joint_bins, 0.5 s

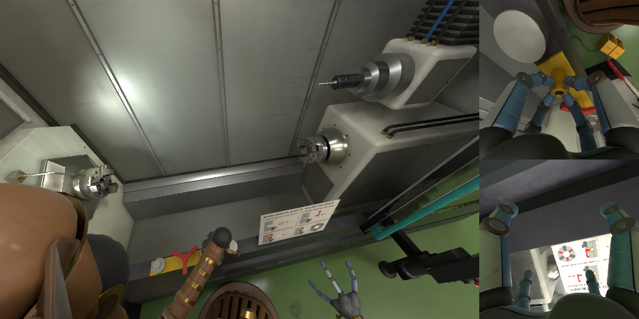R joints 15 -20 35 74 92 -70 -148, 378 -412 286, 87 35 -34, 8 58 81, 195, tips 0 -110 179, 110 0 179, 0 109 179, -109 0 179. L joints -9 -28 -9 123 -20 -99 56, 312 221 376, 1 28 -96, -75 -63 -20, 32, tips 0 27 178, 27 0 178, 0 -25 177, -23 -1 177. Torso joints 588. Base. Head 14 46. Camera 109 18 1334, 68 17 -72, 24 -97 0

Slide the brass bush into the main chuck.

128 128 128 128 128 128 128 255 128 128 128 128 128 128 128 128 128 128 128 128 122 134 126 161 97 107 121 23 128 128 128 128 128 128 128 128 128 128 129 128 128 128 128 128 128 128
